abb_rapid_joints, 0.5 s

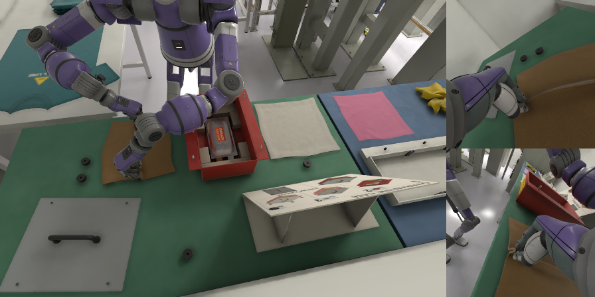R joints 79 61 -67 121 94 -59 -44, 378 -122 30, 0 2 -100, -4 100 2, 1, tips 15 30 124, 21 47 125, 4 45 124, -13 47 121. L joints 94 13 -71 71 67 -55 -6, 600 -75 30, 1 -2 -100, -54 84 -2, 0, tips 16 -28 124, 21 -43 123, 4 -41 121, -12 -47 122. Torso joints 399. Base. Camera 928 256 731, -54 -2 -84, -8 100 2
T_ROB_R: MoveAbsJ [79.5,61.2,-66.8,120.5,94.1,-59.1,-44.2], vmax, fine, tool0;
T_ROB_R: g_MoveTo 1.5;
T_ROB_R: Set_thumb [15.5,29.7,123.8];
T_ROB_R: Set_index [21.1,47.1,124.6];
T_ROB_R: Set_middle [4.4,45.3,124.4];
T_ROB_R: Set_ring [-12.9,47.0,121.2];
T_ROB_L: MoveAbsJ [93.9,13.2,-70.9,70.6,66.8,-55.3,-6.3], vmax, fine, tool0;
T_ROB_L: g_MoveTo 0.0;
T_ROB_L: Set_thumb [16.0,-28.4,123.8];
T_ROB_L: Set_index [20.7,-43.0,123.0];
T_ROB_L: Set_middle [4.5,-40.9,121.0];
T_ROB_L: Set_ring [-12.2,-46.8,122.0];
Set_torso [398.6];
Set_base [0.0,0.0,0.0];

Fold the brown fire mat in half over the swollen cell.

T_ROB_R: MoveAbsJ [88.4,62.0,-60.0,124.9,102.2,-68.4,-36.4], vmax, fine, tool0;
T_ROB_R: g_MoveTo 0.0;
T_ROB_R: Set_thumb [20.5,73.7,101.8];
T_ROB_R: Set_index [18.1,23.1,110.6];
T_ROB_R: Set_middle [5.3,33.6,117.4];
T_ROB_R: Set_ring [-12.9,46.8,121.1];
T_ROB_L: MoveAbsJ [101.3,14.3,-66.7,75.5,70.0,-64.9,-2.5], vmax, fine, tool0;
T_ROB_L: Set_thumb [21.0,-71.4,102.7];
T_ROB_L: Set_index [17.2,-22.6,110.7];
T_ROB_L: Set_middle [4.9,-35.4,118.0];
T_ROB_L: Set_ring [-12.1,-46.7,122.0];
Set_base [0.1,0.1,0.0];
